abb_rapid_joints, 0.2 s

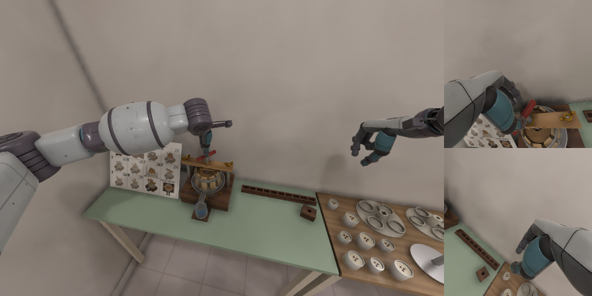R joints 109 84 -87 123 73 -65 38, 592 -401 404, 0 1 -100, 100 9 0, 11, tips 22 36 153, 23 80 155, 8 54 93. L joints 90 45 -78 114 44 -91 82, 703 141 302, 1 0 -100, -96 -28 -1, 38, tips 21 -29 153, 34 -87 155, 9 -87 154. Torso joints 536. Base. Head 6 38. Camera 155 9 746, 78 8 -62, 11 -99 0
T_ROB_R: MoveAbsJ [108.8,84.1,-87.3,122.9,73.0,-65.1,37.6], vmax, fine, tool0;
T_ROB_R: g_MoveTo 10.8;
T_ROB_R: Set_thumb [21.6,35.8,153.2];
T_ROB_R: Set_index [23.1,80.2,154.7];
T_ROB_R: Set_middle [8.1,53.9,92.6];
T_ROB_L: MoveAbsJ [89.9,44.8,-78.4,114.0,44.4,-90.6,82.0], vmax, fine, tool0;
T_ROB_L: g_MoveTo 37.6;
T_ROB_L: Set_thumb [21.4,-29.1,153.4];
T_ROB_L: Set_index [33.6,-86.9,154.7];
T_ROB_L: Set_middle [8.8,-87.2,154.3];
Set_torso [536.3];
Set_base [0.0,0.0,0.0];
Set_head [6.1,38.2];

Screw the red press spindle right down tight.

T_ROB_R: MoveAbsJ [108.7,84.0,-87.3,122.9,72.9,-65.1,37.7], vmax, fine, tool0;
T_ROB_R: g_MoveTo 11.2;
T_ROB_R: Set_thumb [21.4,35.3,152.7];
T_ROB_R: Set_index [23.0,79.9,154.6];
T_ROB_R: Set_middle [8.0,53.9,92.6];
T_ROB_L: MoveAbsJ [89.7,45.3,-78.3,115.4,44.6,-91.3,82.5], vmax, fine, tool0;
T_ROB_L: g_MoveTo 39.8;
T_ROB_L: Set_thumb [21.3,-27.8,153.4];
T_ROB_L: Set_index [33.6,-87.7,154.7];
T_ROB_L: Set_middle [8.7,-88.1,154.2];
Set_base [0.0,-0.1,0.0];
